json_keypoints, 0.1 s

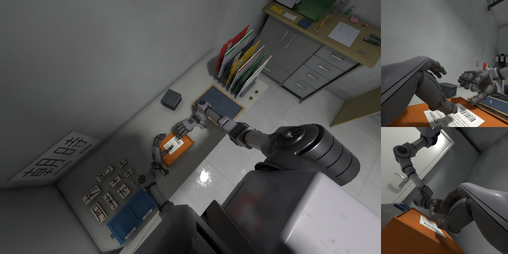R 375 -135 119, 5 88 -47, 2 47 88, 27, tips 15 26 124, 22 68 125, 5 68 125, -13 68 122, -33 69 110. L 411 -61 130, 15 -92 -36, -76 13 -64, 79, tips 14 1 125, 25 -93 125, 5 -93 125, -15 -93 122, -38 -92 108. Base. Camera 196 -38 901, 22 -23 -95, -73 -69 0
{"right": {"points": [369.0, -240.3, 175.2, 375.1, -145.9, 97.6, 375.8, -123.6, 139.4], "thumb": [15.0, 25.7, 124.1], "index": [22.3, 67.9, 125.3], "middle": [5.0, 68.2, 125.3], "ring": [-12.6, 68.0, 121.8], "little": [-32.7, 69.1, 109.7]}, "left": {"points": [393.7, 49.1, 173.8, 373.9, -54.6, 98.4, 448.4, -67.9, 161.6], "thumb": [14.5, 0.6, 124.6], "index": [24.7, -92.8, 125.5], "middle": [5.0, -93.1, 125.2], "ring": [-14.9, -93.3, 121.9], "little": [-37.6, -92.2, 107.6]}, "base": [0.0, 0.0, 0.000]}

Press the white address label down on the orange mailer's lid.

{"right": {"points": [362.7, -223.2, 178.3, 369.0, -132.0, 98.1, 370.1, -111.4, 131.0], "thumb": [15.0, 29.5, 124.1], "index": [22.4, 63.1, 125.3], "middle": [5.0, 63.6, 125.3], "ring": [-12.7, 63.4, 121.8], "little": [-31.8, 63.5, 109.7]}, "left": {"points": [385.4, 46.1, 173.0, 369.3, -57.3, 96.4, 444.0, -68.7, 159.3], "thumb": [14.7, 0.2, 124.8], "index": [24.8, -93.0, 125.5], "middle": [5.0, -93.3, 125.2], "ring": [-15.0, -93.4, 121.9], "little": [-37.9, -92.3, 107.6]}, "base": [-0.1, -0.1, 0.000]}
